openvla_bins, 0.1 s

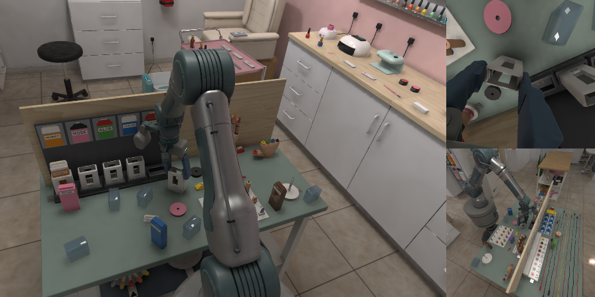R -193 79 1132, -10 75 65, -94 -29 19, 60. Base. Camera 878, 12 -77 -63

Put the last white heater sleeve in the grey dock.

129 119 122 128 128 128 154 128 128 128
